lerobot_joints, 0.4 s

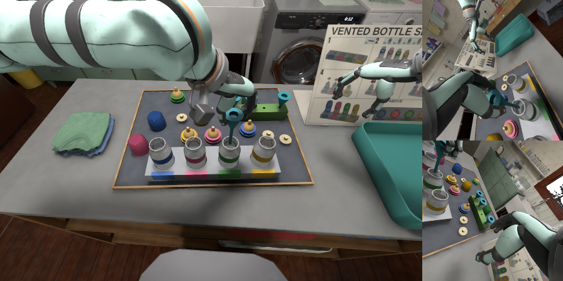R joints 69 97 -46 119 119 -67 27, 470 -283 215, 0 0 -100, 82 57 0, 56, tips 13 5 104, 17 74 105, 3 74 106. L joints 103 51 -68 121 101 -73 58, 411 -26 220, 6 1 -100, -50 87 -2, 30, tips 13 -17 105, 18 -59 105, 4 -59 105. Torso joints 218. Base. Head 3 45. Camera 154 4 491, 59 4 -81, 6 -100 -1
{"right_j1.pos": 68.7, "right_j2.pos": 96.8, "right_j3.pos": -45.9, "right_j4.pos": 118.7, "right_j5.pos": 118.6, "right_j6.pos": -67.4, "right_j7.pos": 27.2, "right_grip.pos": 70, "right_thumb_x.pos": 12.6, "right_thumb_y.pos": 4.8, "right_thumb_z.pos": 104.5, "right_index_x.pos": 17.5, "right_index_y.pos": 73.8, "right_index_z.pos": 105.5, "right_middle_x.pos": 3.4, "right_middle_y.pos": 73.8, "right_middle_z.pos": 105.5, "left_j1.pos": 103.3, "left_j2.pos": 50.8, "left_j3.pos": -68.2, "left_j4.pos": 121.0, "left_j5.pos": 100.7, "left_j6.pos": -72.9, "left_j7.pos": 58.4, "left_grip.pos": 37, "left_thumb_x.pos": 12.7, "left_thumb_y.pos": -16.5, "left_thumb_z.pos": 104.7, "left_index_x.pos": 17.9, "left_index_y.pos": -58.7, "left_index_z.pos": 104.7, "left_middle_x.pos": 3.6, "left_middle_y.pos": -59.2, "left_middle_z.pos": 105.0, "t1.pos": 218.0, "forward.pos": 0.0, "left.pos": 0.0, "turn_left.pos": 0.0, "pan.pos": 3.4, "tilt.pos": 45.0}

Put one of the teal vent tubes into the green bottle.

{"right_j1.pos": 68.7, "right_j2.pos": 96.8, "right_j3.pos": -45.9, "right_j4.pos": 118.7, "right_j5.pos": 118.6, "right_j6.pos": -67.4, "right_j7.pos": 27.1, "right_grip.pos": 70, "right_thumb_x.pos": 12.7, "right_thumb_y.pos": 5.1, "right_thumb_z.pos": 104.5, "right_index_x.pos": 17.9, "right_index_y.pos": 73.1, "right_index_z.pos": 105.6, "right_middle_x.pos": 3.5, "right_middle_y.pos": 73.5, "right_middle_z.pos": 105.5, "left_j1.pos": 95.7, "left_j2.pos": 48.2, "left_j3.pos": -72.5, "left_j4.pos": 124.8, "left_j5.pos": 84.7, "left_j6.pos": -70.8, "left_j7.pos": 63.1, "left_grip.pos": 35, "left_thumb_x.pos": 13.1, "left_thumb_y.pos": -17.1, "left_thumb_z.pos": 104.5, "left_index_x.pos": 17.8, "left_index_y.pos": -58.4, "left_index_z.pos": 104.7, "left_middle_x.pos": 3.6, "left_middle_y.pos": -58.9, "left_middle_z.pos": 104.9, "t1.pos": 218.0, "forward.pos": 0.1, "left.pos": 0.0, "turn_left.pos": 0.0, "pan.pos": 3.4, "tilt.pos": 45.0}
